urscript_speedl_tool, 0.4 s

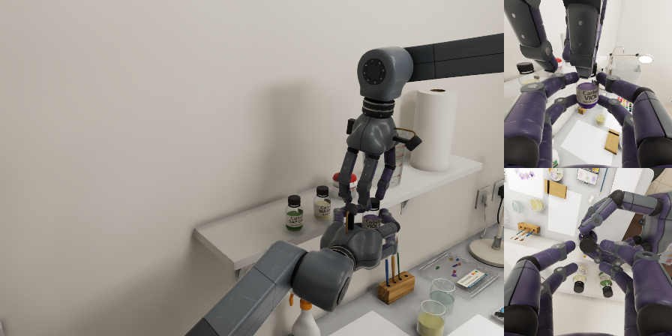R 224 402 854, -7 100 5, -64 0 -77, 40, tips 22 -30 176, 22 30 176, -22 29 176, -22 -29 175. L 238 457 836, 51 6 86, 86 0 -51, 27, tips 23 22 175, 22 -24 175, -22 -26 175, -22 25 175. Camera 1696, -1 36 93, 100 3 0

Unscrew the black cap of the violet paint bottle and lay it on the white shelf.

speedl(in_tool([0.008, -0.029, -0.022, 0.13, -0.01, 1.50]), a=5) # right
rq_move(188) # right
set_thumb([0.000, 0.000, 0.000]) # right
set_index([0.000, 0.000, 0.000]) # right
set_middle([0.000, 0.000, 0.000]) # right
set_ring([0.000, -0.004, 0.001]) # right
speedl(in_tool([0.000, 0.000, 0.000, 0.00, 0.00, 0.00]), a=5) # left
rq_move(235) # left
set_thumb([0.000, 0.000, 0.000]) # left
set_index([0.000, 0.000, 0.000]) # left
set_middle([0.000, 0.000, 0.000]) # left
set_ring([0.000, 0.000, 0.000]) # left
